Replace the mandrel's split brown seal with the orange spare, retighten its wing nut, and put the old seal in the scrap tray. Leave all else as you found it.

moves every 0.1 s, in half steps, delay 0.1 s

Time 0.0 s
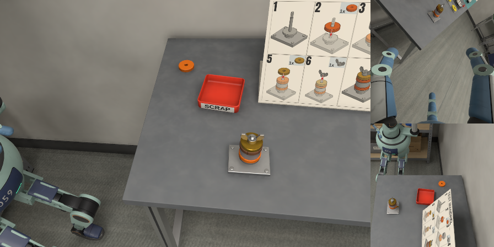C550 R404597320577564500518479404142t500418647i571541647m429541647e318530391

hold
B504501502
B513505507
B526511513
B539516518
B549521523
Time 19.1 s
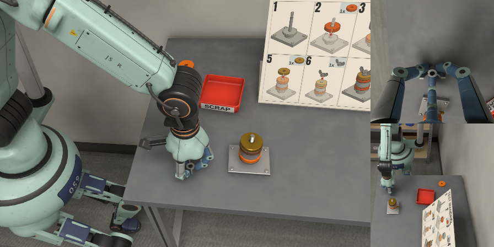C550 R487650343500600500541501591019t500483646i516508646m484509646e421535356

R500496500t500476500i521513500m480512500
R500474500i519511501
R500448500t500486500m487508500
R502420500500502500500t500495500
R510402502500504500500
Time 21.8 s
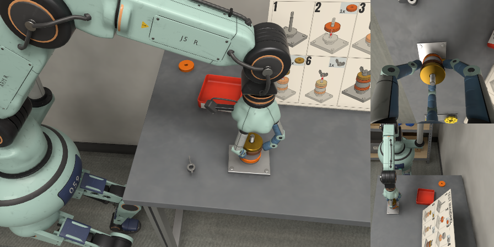C550 R523634347500600500565500576049t500468646i528516647m471516647e441550357

Rt500508497i488493495m512493495
Rt500511496i485492494m515492494
hold
R500488500
R500470500t500509497
R502452500
R500440500i487492495
R486440512
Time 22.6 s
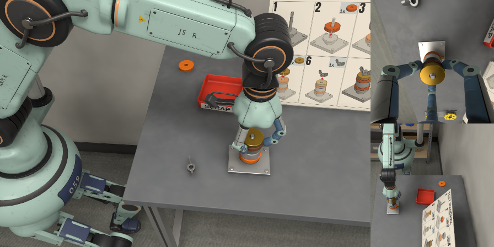C550 R523629347500600500565500576046t500469646i527515646m472516646e440549357

R465450533
R444466552
R430484562
R424498567
R426510566
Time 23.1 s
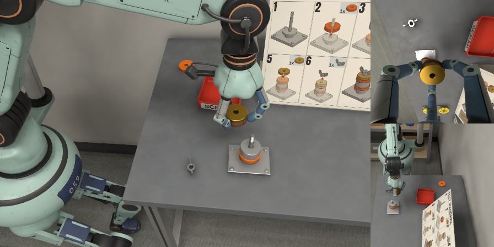C550 R512618357500600500565500576046t500469646i527515646m472516646e428539361

R434530560
R449556546
R467580529
R484594513
R494594504
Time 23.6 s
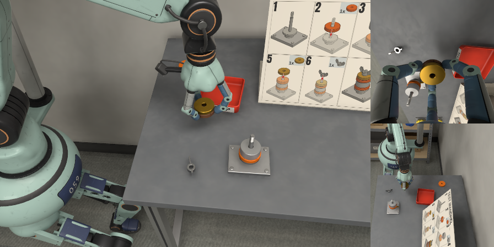C550 R497628371500600500565500576046t500469646i527515646m472516646e419534364

R498580500
R500560500i486494495
R498540500
R500520500
hold
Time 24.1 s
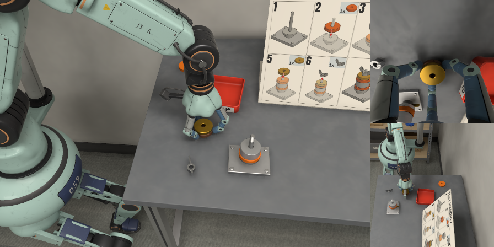C550 R496650372499600500566501576046t500469646i527515646m472516646e426538365

hold
Rt500507498i489495497m510495497
Rt500502499i496498499m503498499
Rt500499500i501501500m499501500
R500496500t500497500i503502500m497502500
R500476500t500495500i505503500m496503500
R498454506502502498500t500486500i512507500m489507500
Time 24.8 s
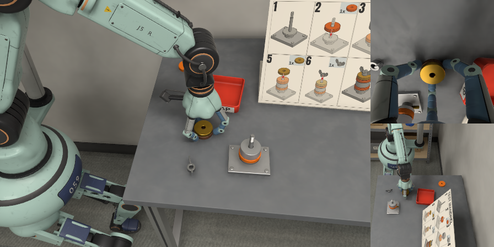C550 R496649372499600500566500576051t500467646i529517646m470517646e427538365

R489450532508516496500t500488500i510506500m491506500
R478454563514530494500t500492501m493504501
R473464585518536493500i503502500
R471474595520538493500
R473484599522538495500t500499500
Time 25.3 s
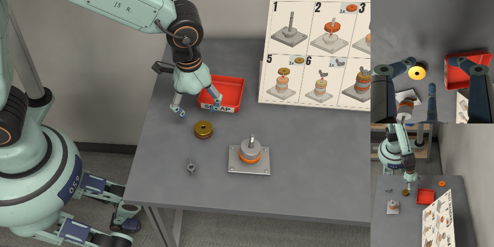C550 R492638386506599510580490559075t500455647i540523646m460523647e417533365

R475488601522538495500
R477494601524538497500
R477502603524536499500
R483510601524534501500
R485516603526532503500
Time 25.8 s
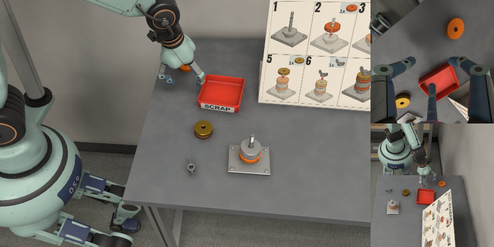C550 R486636414515596525594479525076t500454647i540523646m460523647e410530368

R487524602524528503500
R491526594518522503500
R495524576512514502500
R498518554508508500500
R499510530
